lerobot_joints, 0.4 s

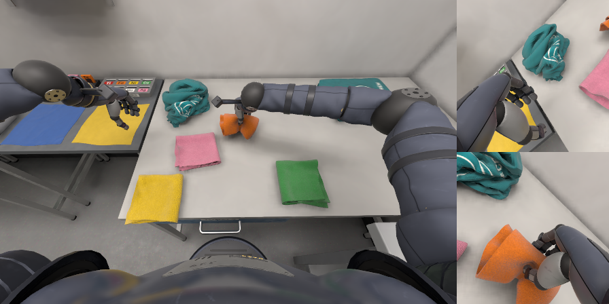R joints 84 25 -98 94 47 -66 75, 604 -45 886, 0 0 -100, 100 9 0, 19, tips 16 35 123, 20 68 125, 4 69 125, -13 66 122, -28 66 109. L joints 116 75 -117 120 71 -56 42, 505 310 993, 0 0 -100, -99 16 0, 44, tips 15 -17 124, 21 -76 125, 4 -76 125, -13 -76 122, -28 -79 109. Torso joints 674. Base. Head 0 56. Camera 122 0 1373, 56 0 -83, 0 -100 0
{"right_j1.pos": 83.7, "right_j2.pos": 25.3, "right_j3.pos": -97.9, "right_j4.pos": 93.6, "right_j5.pos": 47.5, "right_j6.pos": -66.2, "right_j7.pos": 74.8, "right_grip.pos": 20, "right_thumb_x.pos": 16.0, "right_thumb_y.pos": 34.7, "right_thumb_z.pos": 122.7, "right_index_x.pos": 20.3, "right_index_y.pos": 68.0, "right_index_z.pos": 125.0, "right_middle_x.pos": 4.0, "right_middle_y.pos": 69.0, "right_middle_z.pos": 124.5, "right_ring_x.pos": -13.0, "right_ring_y.pos": 66.0, "right_ring_z.pos": 121.6, "right_little_x.pos": -27.7, "right_little_y.pos": 66.3, "right_little_z.pos": 109.3, "left_j1.pos": 116.2, "left_j2.pos": 75.1, "left_j3.pos": -116.9, "left_j4.pos": 120.1, "left_j5.pos": 71.2, "left_j6.pos": -55.8, "left_j7.pos": 42.0, "left_grip.pos": 46, "left_thumb_x.pos": 14.7, "left_thumb_y.pos": -17.0, "left_thumb_z.pos": 124.1, "left_index_x.pos": 21.1, "left_index_y.pos": -75.7, "left_index_z.pos": 125.4, "left_middle_x.pos": 4.1, "left_middle_y.pos": -76.0, "left_middle_z.pos": 125.4, "left_ring_x.pos": -12.7, "left_ring_y.pos": -76.5, "left_ring_z.pos": 121.5, "left_little_x.pos": -27.6, "left_little_y.pos": -78.9, "left_little_z.pos": 108.7, "t1.pos": 673.7, "forward.pos": 0.0, "left.pos": 0.0, "turn_left.pos": 0.0, "pan.pos": -0.1, "tilt.pos": 55.9}

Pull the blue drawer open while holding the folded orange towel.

{"right_j1.pos": 90.2, "right_j2.pos": 32.5, "right_j3.pos": -95.2, "right_j4.pos": 99.4, "right_j5.pos": 56.1, "right_j6.pos": -66.1, "right_j7.pos": 64.8, "right_grip.pos": 4, "right_thumb_x.pos": 17.0, "right_thumb_y.pos": 48.4, "right_thumb_z.pos": 117.7, "right_index_x.pos": 20.5, "right_index_y.pos": 58.2, "right_index_z.pos": 122.6, "right_middle_x.pos": 4.2, "right_middle_y.pos": 65.5, "right_middle_z.pos": 123.5, "right_ring_x.pos": -12.1, "right_ring_y.pos": 64.1, "right_ring_z.pos": 121.7, "right_little_x.pos": -27.6, "right_little_y.pos": 66.9, "right_little_z.pos": 109.2, "left_j1.pos": 116.2, "left_j2.pos": 75.1, "left_j3.pos": -116.9, "left_j4.pos": 120.1, "left_j5.pos": 71.1, "left_j6.pos": -55.8, "left_j7.pos": 42.1, "left_grip.pos": 46, "left_thumb_x.pos": 14.6, "left_thumb_y.pos": -17.2, "left_thumb_z.pos": 124.1, "left_index_x.pos": 21.0, "left_index_y.pos": -75.4, "left_index_z.pos": 125.2, "left_middle_x.pos": 4.1, "left_middle_y.pos": -75.4, "left_middle_z.pos": 125.4, "left_ring_x.pos": -12.6, "left_ring_y.pos": -75.9, "left_ring_z.pos": 121.4, "left_little_x.pos": -27.6, "left_little_y.pos": -79.0, "left_little_z.pos": 108.7, "t1.pos": 673.9, "forward.pos": 0.0, "left.pos": 0.0, "turn_left.pos": 0.0, "pan.pos": -0.1, "tilt.pos": 55.9}
